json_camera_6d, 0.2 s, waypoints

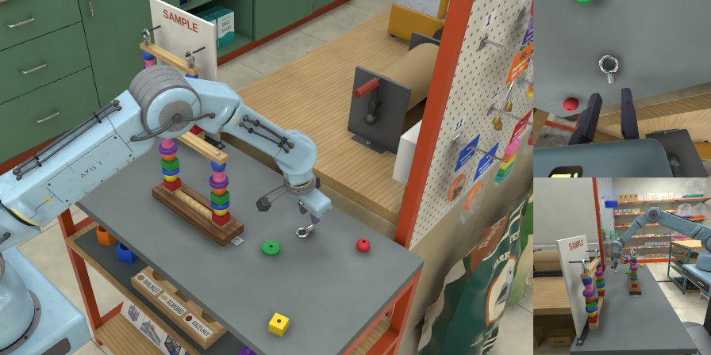R 88 74 1308, 17 65 74, -61 -52 60, 30. Camera 963, 2 -76 -65
{"arm": {"position": [0.088, 0.074, 1.308], "rotation": [-0.772, 0.553, -0.313, -0.613, -0.518, 0.596], "gripper": 0.030}}

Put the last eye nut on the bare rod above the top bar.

{"arm": {"position": [0.090, 0.088, 1.323], "rotation": [-0.797, 0.531, -0.288, -0.579, -0.534, 0.616], "gripper": 0.030}}
